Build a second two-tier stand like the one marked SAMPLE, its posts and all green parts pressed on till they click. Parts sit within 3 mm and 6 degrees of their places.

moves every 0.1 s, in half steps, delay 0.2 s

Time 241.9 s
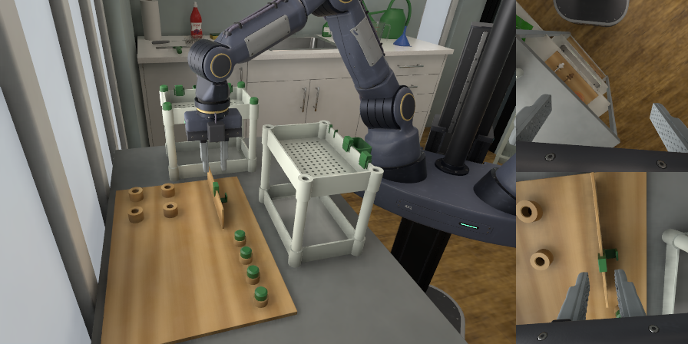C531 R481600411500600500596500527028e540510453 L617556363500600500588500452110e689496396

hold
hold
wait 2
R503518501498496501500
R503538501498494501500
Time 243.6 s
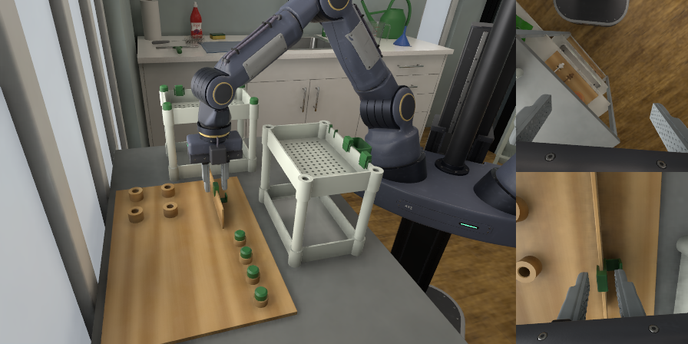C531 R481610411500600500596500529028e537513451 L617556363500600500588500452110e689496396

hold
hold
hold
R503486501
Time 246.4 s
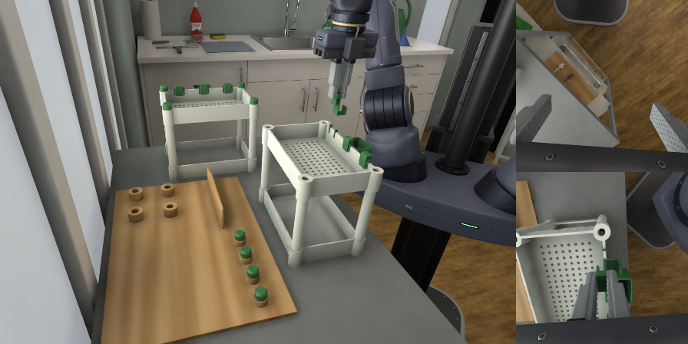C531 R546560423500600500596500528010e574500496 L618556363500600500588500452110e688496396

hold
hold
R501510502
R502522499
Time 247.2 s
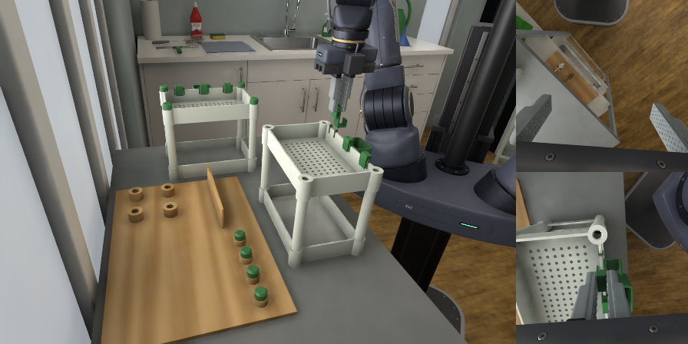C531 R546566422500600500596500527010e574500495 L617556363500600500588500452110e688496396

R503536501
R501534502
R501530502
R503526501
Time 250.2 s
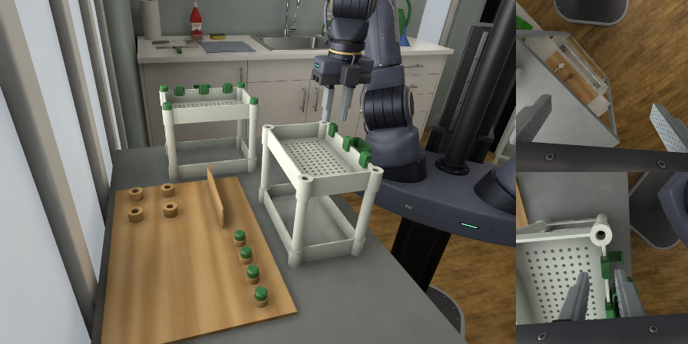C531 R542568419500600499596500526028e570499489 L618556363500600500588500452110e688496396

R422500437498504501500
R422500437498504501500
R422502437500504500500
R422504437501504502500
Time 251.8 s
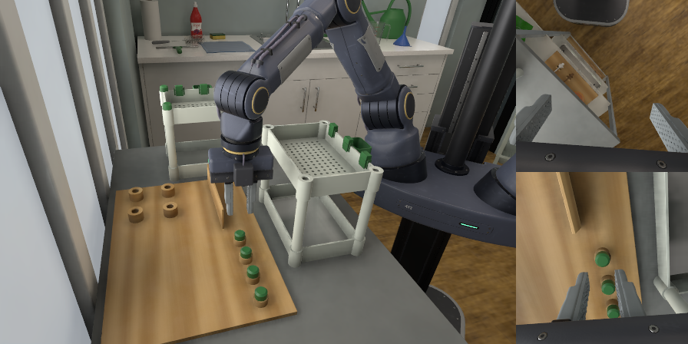C531 R496607382500600500598500518028e538516439 L617556363500600500588500452110e689496396

hold
R501498502
hold
R503508501500500500508
R503528501
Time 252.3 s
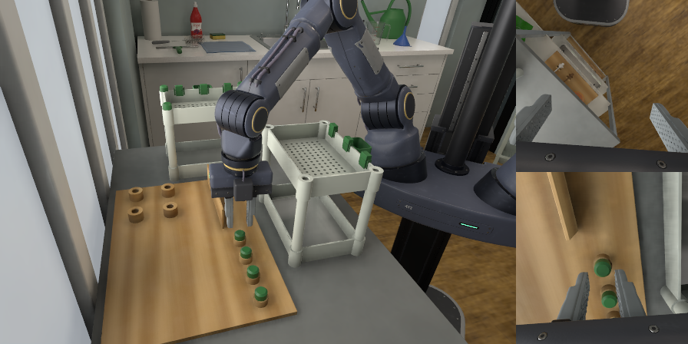C531 R496611382500600500598500518028e538517438 L617556363500600500588500452110e689496396

R503540501
R503536501
R503522501500500500500
hold
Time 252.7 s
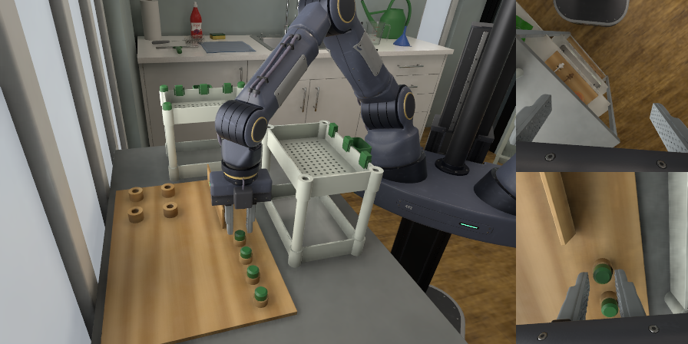C531 R496618382500600500598500518032e536519436 L617556363500600500588500452110e689496396

R501500502
hold
hold
hold
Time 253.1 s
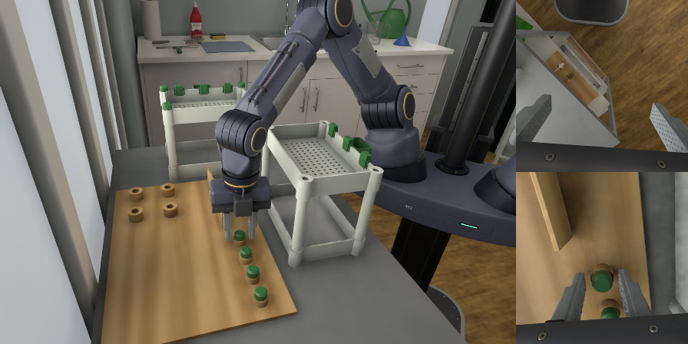C531 R496620382500600500598500518036e535520436 L617556363500600500588500452110e689496396

R503498501
hold
hold
R503498501500500500464
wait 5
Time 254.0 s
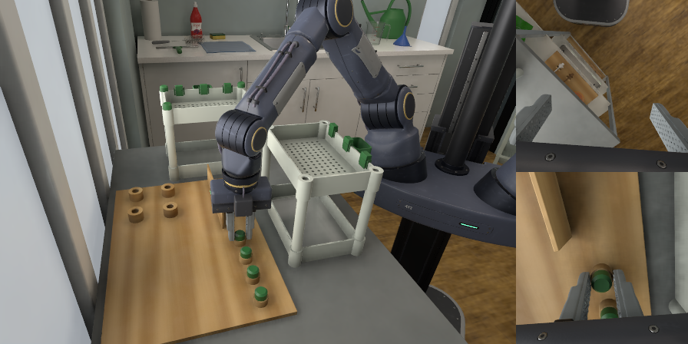C531 R497620382500600500598500518021e536520436 L617556363500600500588500452110e689496396

R501494502
R501476502
R502452499
R503426501
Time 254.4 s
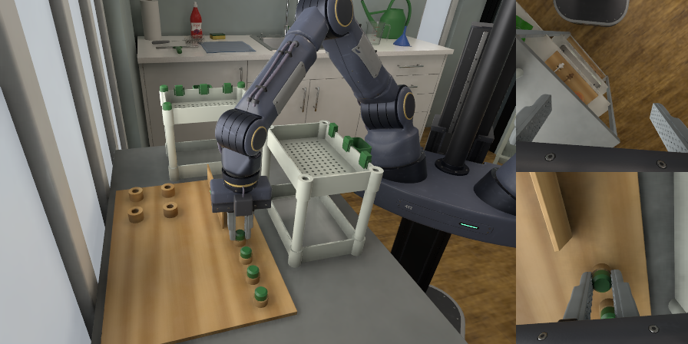C531 R496618382500600500598500518020e536519437 L617556363500600500588500452110e689496396

R501408502
R501396502
R504392503
R507390505
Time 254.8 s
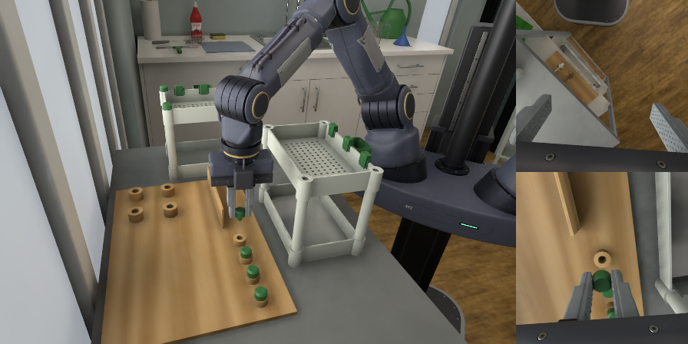C531 R496600382500600500598500518020e540513441 L617556363500600500588500452110e689496396

R514394513
R526404529
R541416544
R555438559
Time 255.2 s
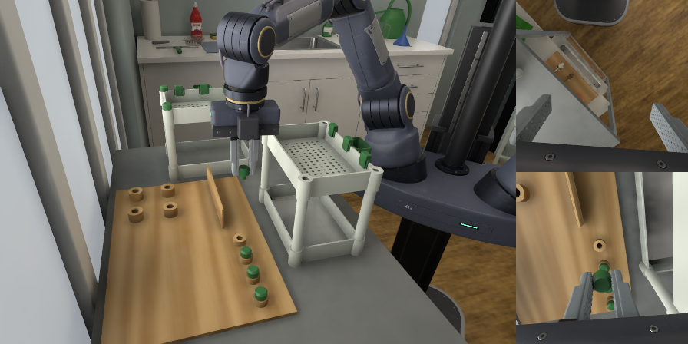C531 R499577385500600500598500518020e546507448 L617556363500600500588500452110e689496396

R565456570
R572472578
R572486578
R575490580
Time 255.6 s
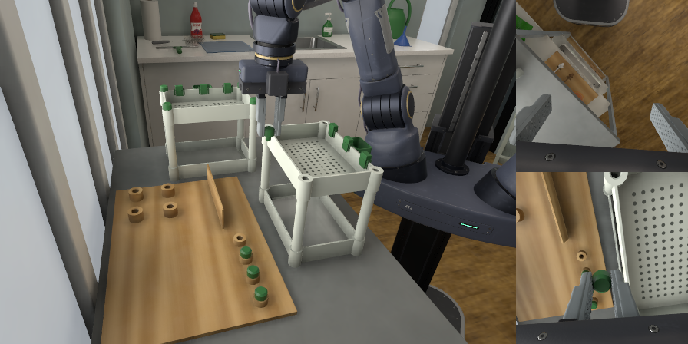C531 R512567399500600500598500518020e556500464 L617556363500600500588500452110e689496396

R575490580
R575490580
R575492578
R575492578
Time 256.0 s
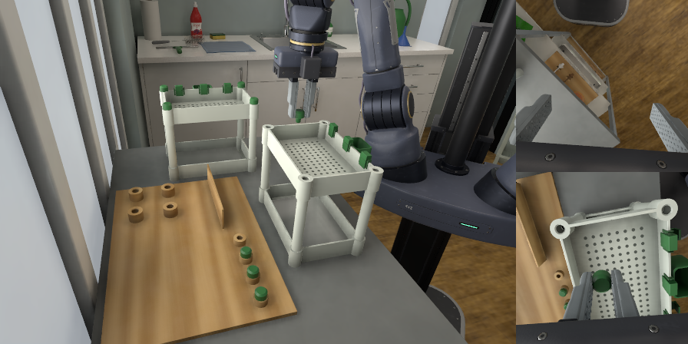C531 R528565417500600500598500518020e568498484 L617556363500600500588500452110e688496396

R571498576
R547518552
R523536522
R507528505
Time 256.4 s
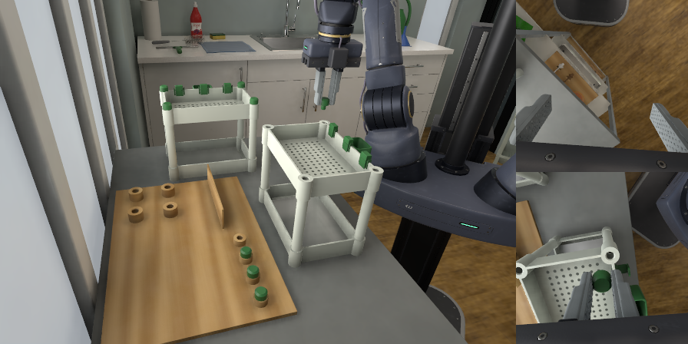C531 R542565432500600500598500518020e578501501 L618556363500600500588500452110e688496396

R501510502
R501500502
hold
hold
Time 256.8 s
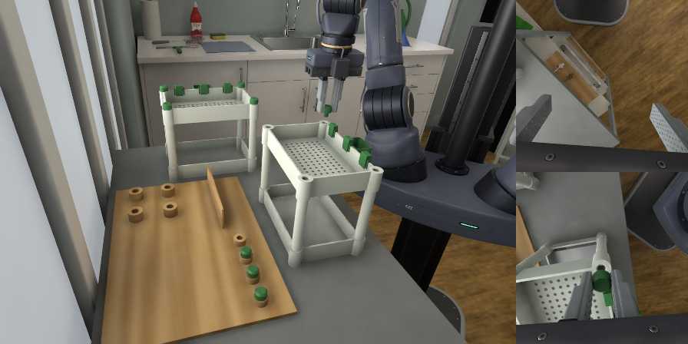C531 R543569432500600500598500518020e579502501 L617556363500600500588500452110e688496396

R500508500498500501500
R500516500
R501518502
R501516502
R501516502
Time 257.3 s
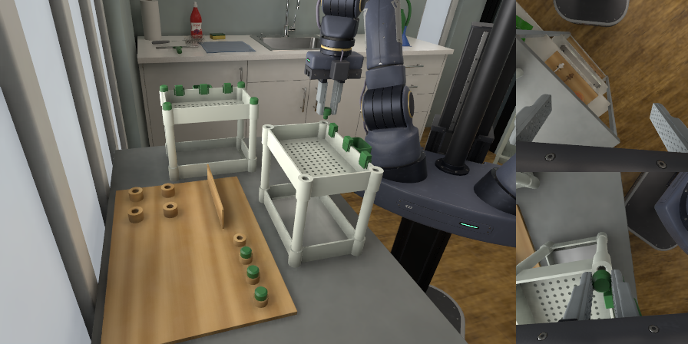C531 R543572432500600500598500518020e579501501 L617556363500600500588500452110e688496396

R503516501
R503518501
R501520502
R501524502
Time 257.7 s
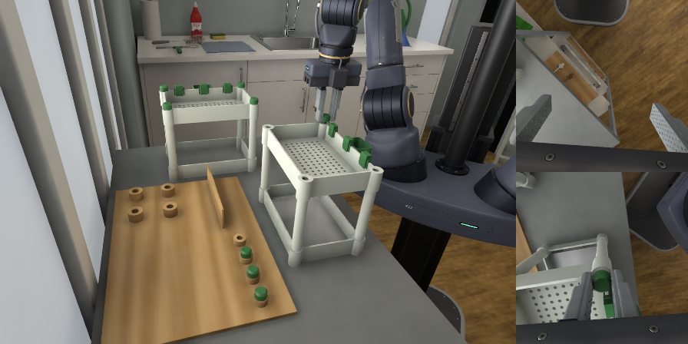C531 R543576432500600500598500518020e579501500 L617556363500600500588500452110e688496396

R501530502
R501532502
hold
hold
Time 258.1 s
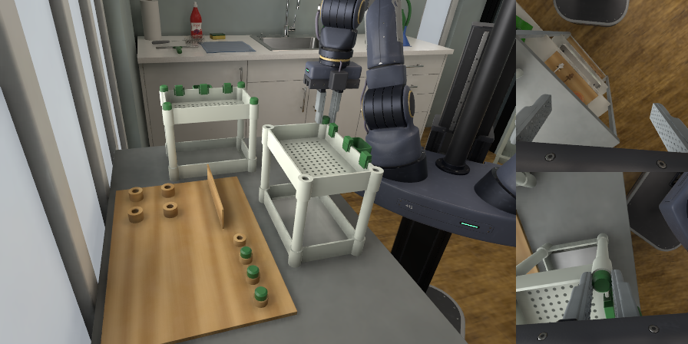C531 R543576432499600499598501518020e578501500 L618556363500600500588500452110e688496396

R501518502
R501506502
R501500502
R503494501
hold
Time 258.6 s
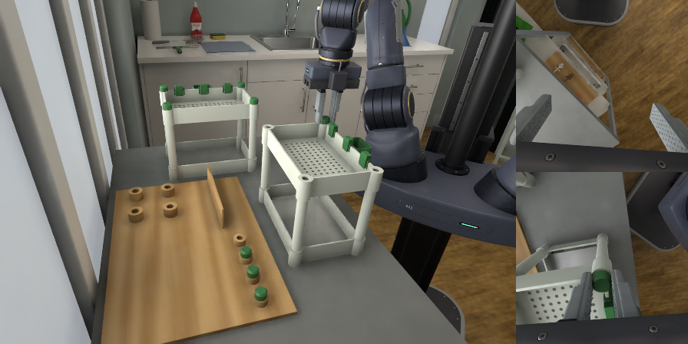C531 R542576432500600499598500518020e579501500 L618556363500600500588500452110e688496396

hold
hold
R501498502500500500516
hold
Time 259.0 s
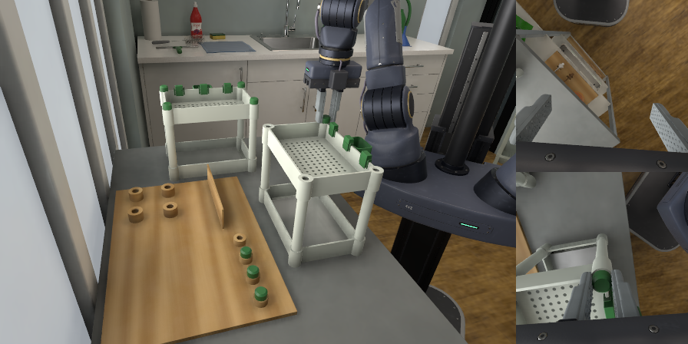C531 R543575432500600500598500518020e578501500 L617556363500600500588500452110e688496396

hold
hold
hold
hold
R502496499
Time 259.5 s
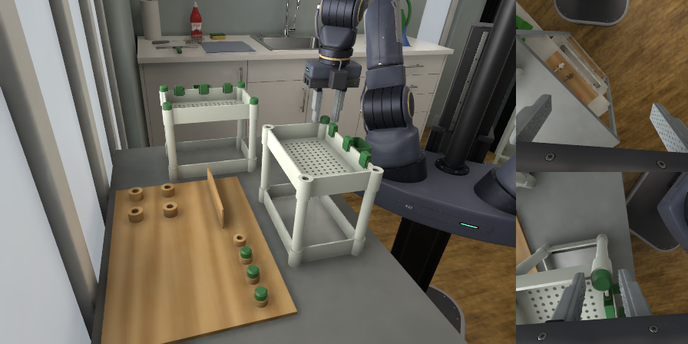C531 R543575432500600500598500518036e578501500 L617556363500600500588500452110e688496396

R500474500
R495452491
R476460463498502501500
R454480434500504500500
R442496415500504500500
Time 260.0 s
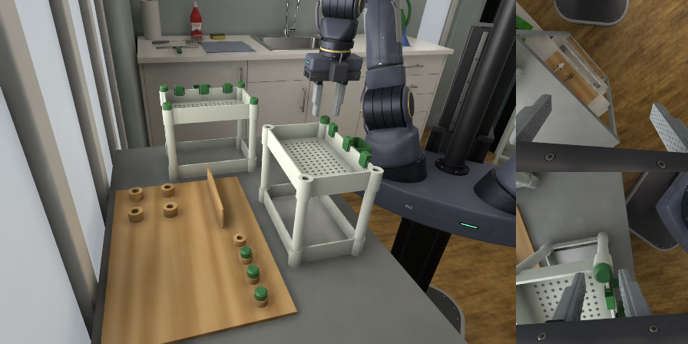C531 R541569430500600499598501518036e576501498 L618556363500600500588500452110e688496396

R440500411500506500500
R442502415500506500500
R443502417500504500500
R442502415498504501500
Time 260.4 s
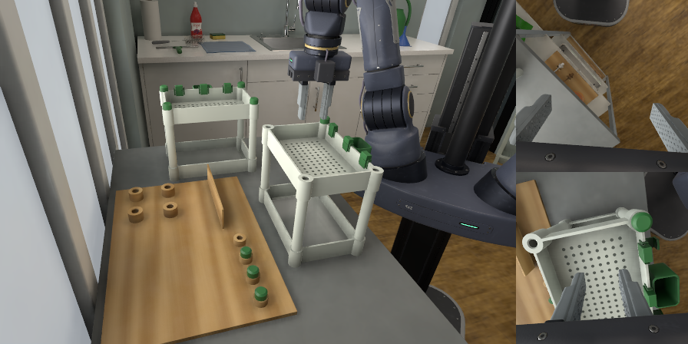C531 R529568412500600500599500514036e564498478 L617556363500600500588500452110e688496396

R442502415498506501500
R442502415498506501500
R443504417499504503500
R443516417501504502500
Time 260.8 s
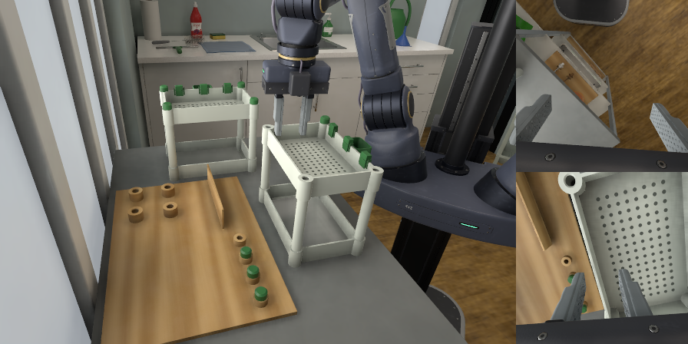C531 R516568393501600500599499510036e554501458 L617556363500600500588500452110e689496396

R449534423500504500500
R458558436498504501500
R467578454
R480590474498502501500
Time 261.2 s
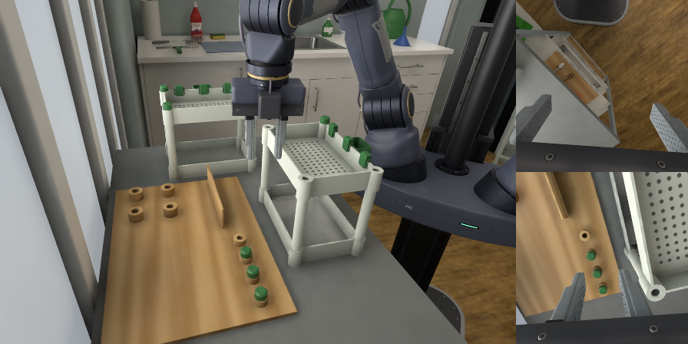C531 R504574375501600500600499508036e545511440 L617556363500600500588500452110e689496396

R492598488
R498600496
R500598500
R501580502
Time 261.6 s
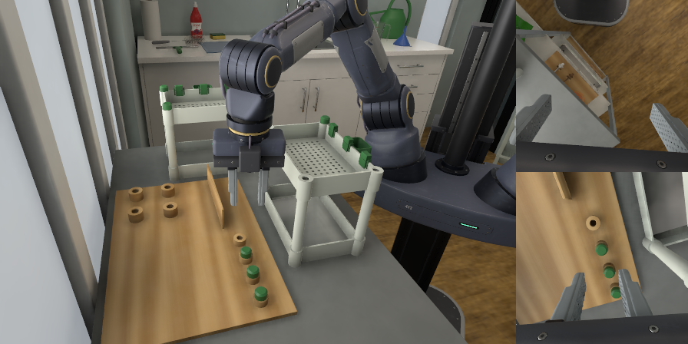C531 R500595370501600500600499506036e540517433 L617556363500600500588500452110e689496396

R504558503
R504530503
hold
hold
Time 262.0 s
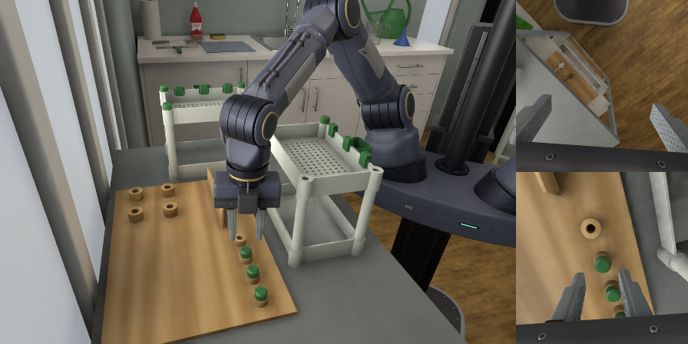C531 R500611370501600500600500506036e538520431 L617556363500600500588500452110e689496396

hold
hold
R503520501501500502500
R503540501
R503542501
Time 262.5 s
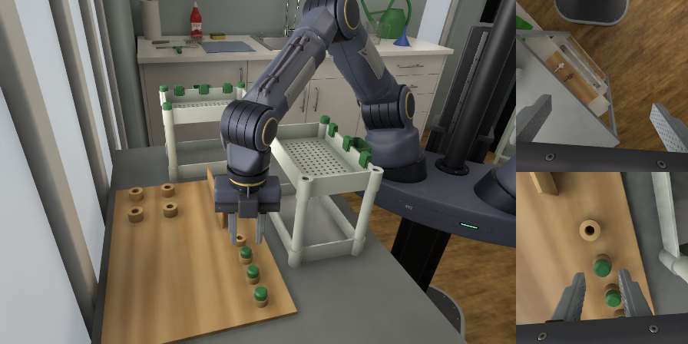C531 R500612370500600500600500506036e538521430 L617556363500600500588500452110e689496396

R501530502
R501514502
hold
hold
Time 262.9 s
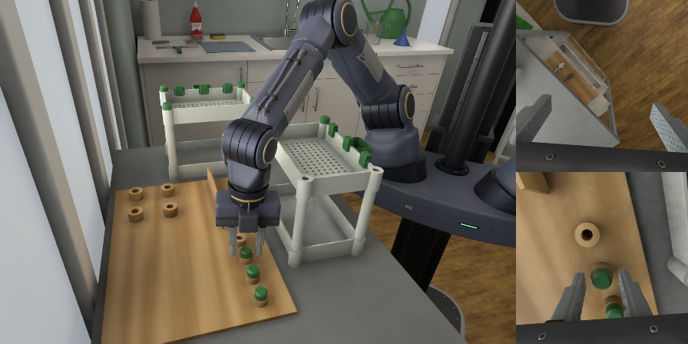C531 R500620370500600500600500506036e536523429 L617556363500600500588500452110e689496396

hold
R503498501500500500464
hold
hold
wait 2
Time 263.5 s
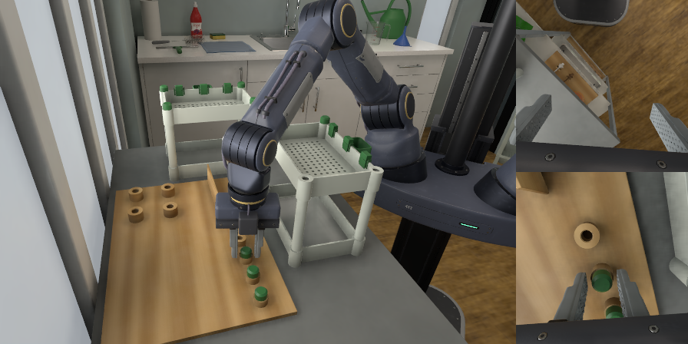C531 R500620370500600500600500506021e536523428 L617556363500600500588500452110e689496396

hold
R501488502
R501466502
R501440502
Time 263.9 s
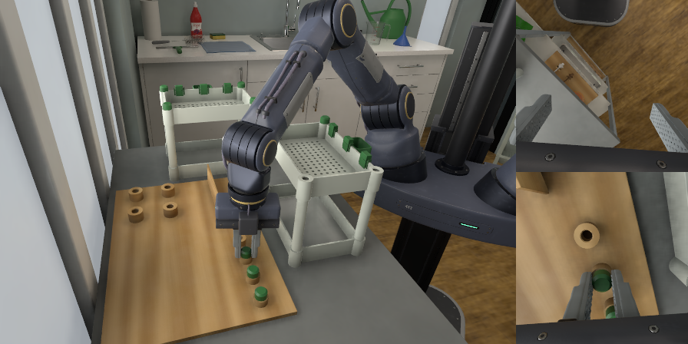C531 R500619370500600500600500506020e536523429 L617556363500600500588500452110e689496396

R502414504
R501402511500502500500
R499396521500504500500
R495406539500504500500
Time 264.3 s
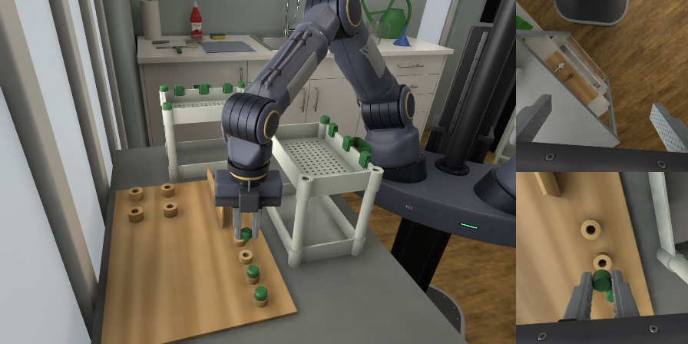C531 R500602371499600500600501506020e540517433 L617556363500600500588500452110e689496396

R492420563500506500500
R493434582500510500500
R498446591502512499500
R506450594502512499500
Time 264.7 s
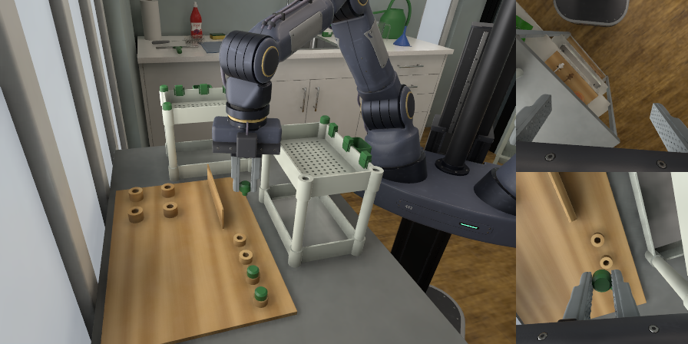C531 R498585383499600499600501500020e544509445 L617556363500600500588500452110e689496396

R515452594500512500500
R525450591500512500500
R532450592499512498500
R537452589499512498500
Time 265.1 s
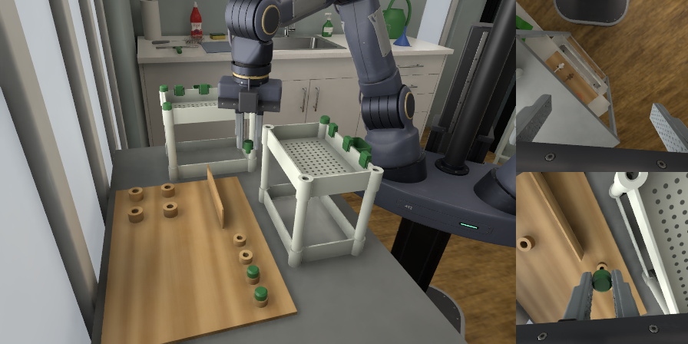C531 R501574404499600499600501491020e552502462 L617556363500600500588500452110e689496396

R543452588502512499500
R538474568502510499500
R521514536
R510530515
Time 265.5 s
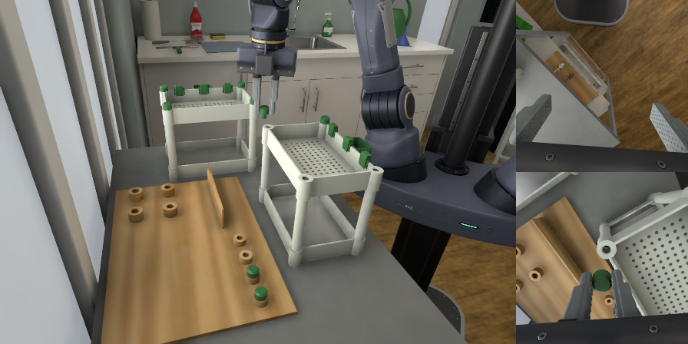C531 R509565422500600499598500483020e563498477 L618556363500600500588500452110e688496396

hold
R501502502
hold
R503498501
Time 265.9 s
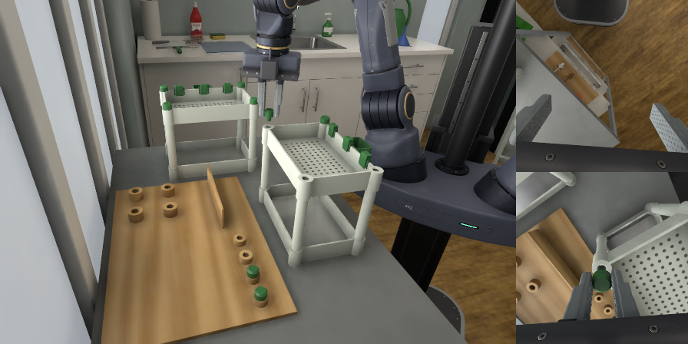C531 R510569423500600500598500482020e564498478 L617556363500600500588500452110e688496396

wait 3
R503498501
hold
hold
R503510501
R503522501501502502500
R503526501
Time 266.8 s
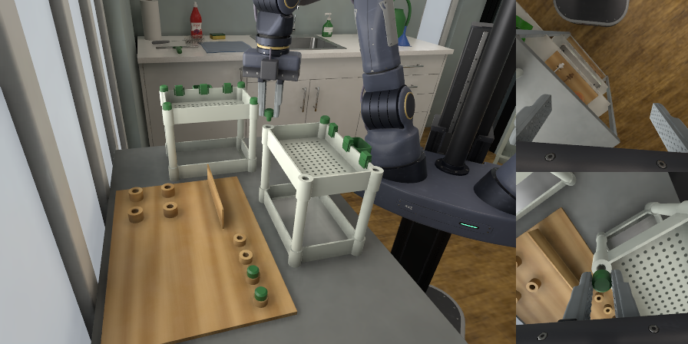C531 R510570423500600500598500482020e564498478 L617556363500600500588500452110e688496396

R504524503
R501522502
R501522502
R503522501
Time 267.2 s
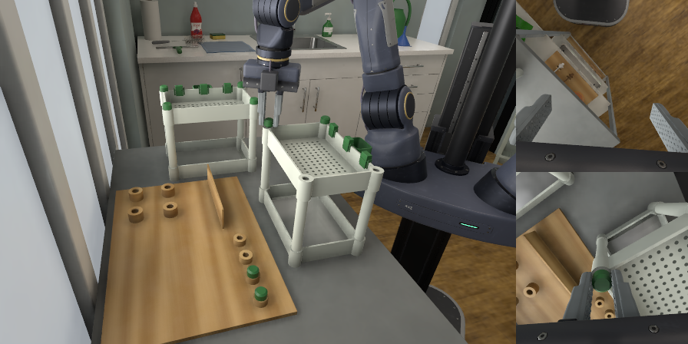C531 R510576423500600500598500481020e563498477 L617556363500600500588500452110e688496396

R503530501
R503532501
hold
hold
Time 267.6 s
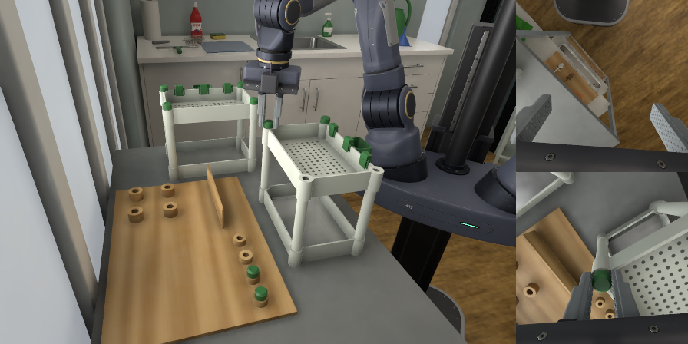C531 R510576423499600499598501481020e563498477 L618556363500600500588500452110e688496396

R503518501
R503506501
R503500501
R503494501
hold
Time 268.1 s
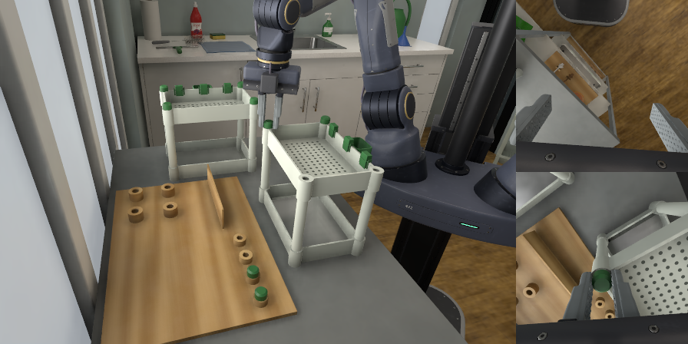C531 R510576423499600500598501481020e563498478 L617556363500600500588500452110e688496396

hold
hold
R502496504499500498516
R502498504
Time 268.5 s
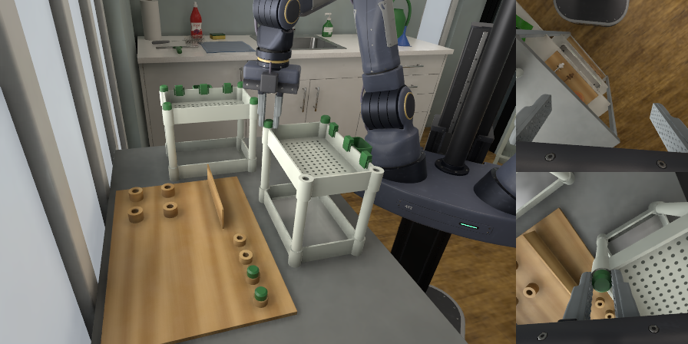C531 R510575423499600500598501481020e563498478 L617556363500600500588500452110e688496396

hold
R503498501
hold
R503498501500498500500
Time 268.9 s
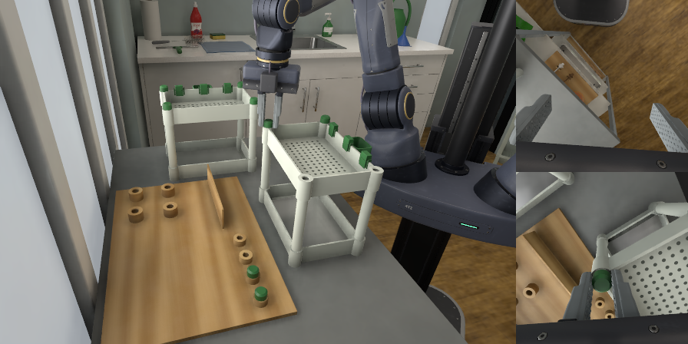C531 R510575423500600500598500481031e563498478 L617556363500600500588500452110e688496396

R503486501
R503462501
R497454486
R485462458
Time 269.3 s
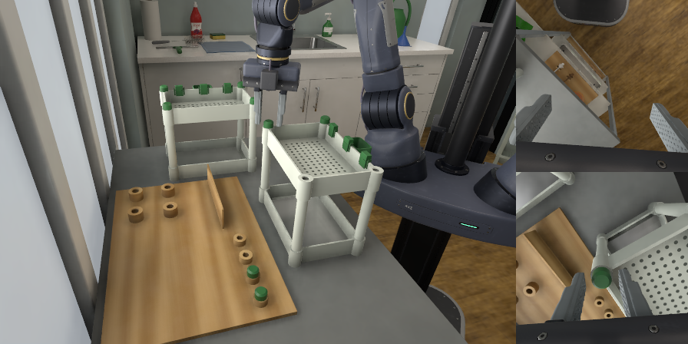C531 R510572423500600500598500482036e564498478 L617556363500600500588500452110e688496396

R475488434
R472516420
R475532416
R478534414
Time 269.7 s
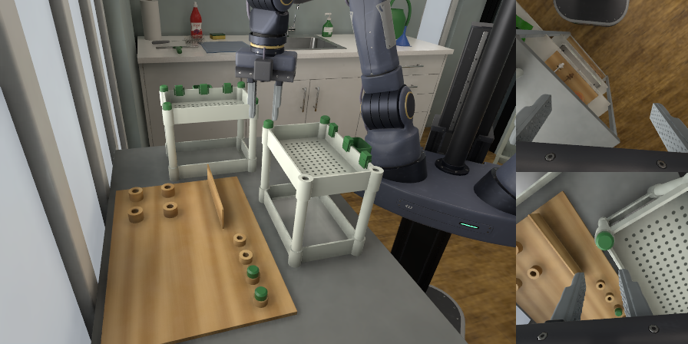C531 R505569410500600500598500482036e557500468 L617556363500600500588500452110e688496396

R483536412
R490536411
R494534411
R499534411
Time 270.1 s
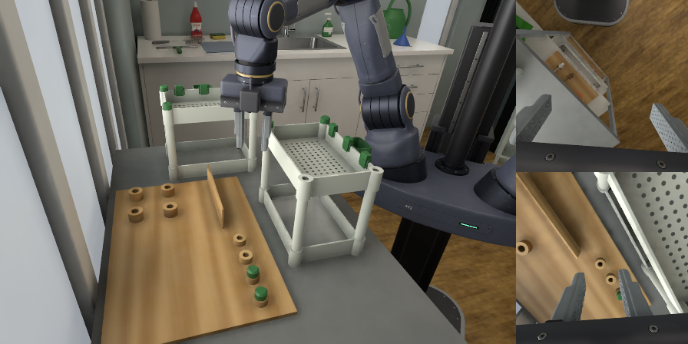C531 R501577390500600500598500482036e548505451 L617556363500600500588500452110e689496396

R505536410
R512534410
R514544418
R514560432
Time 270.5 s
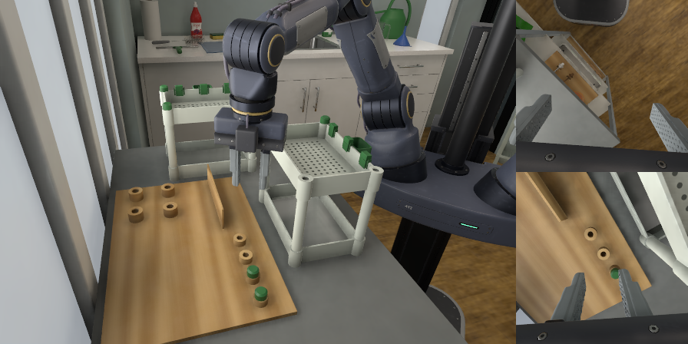C531 R501585370500600500598500482036e543514435 L617556363500600500588500452110e689496396

R511576452
R508584471
R504582487
R501566497
